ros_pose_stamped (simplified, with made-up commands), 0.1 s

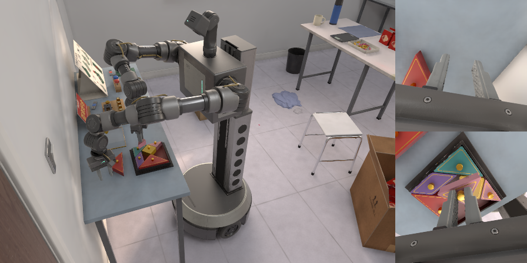R 438 -13 121, -1 -1 -100, -58 -81 1, 12. L 660 120 88, 0 0 -100, 100 9 0, 37. Base. Camera 742 1127 1096, -38 -68 -63, -87 49 0
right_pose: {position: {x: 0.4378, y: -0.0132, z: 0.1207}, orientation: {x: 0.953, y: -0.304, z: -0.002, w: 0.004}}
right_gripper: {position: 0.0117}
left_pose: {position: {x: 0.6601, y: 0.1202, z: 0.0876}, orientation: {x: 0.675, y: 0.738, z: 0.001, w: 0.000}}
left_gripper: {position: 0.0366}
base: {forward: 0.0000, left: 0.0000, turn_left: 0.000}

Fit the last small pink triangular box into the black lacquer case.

right_pose: {position: {x: 0.4386, y: 0.0201, z: 0.1056}, orientation: {x: 0.980, y: -0.199, z: 0.001, w: -0.001}}
right_gripper: {position: 0.0000}
left_pose: {position: {x: 0.6605, y: 0.1200, z: 0.0876}, orientation: {x: 0.675, y: 0.738, z: 0.001, w: 0.000}}
base: {forward: 0.0002, left: 0.0000, turn_left: 0.001}
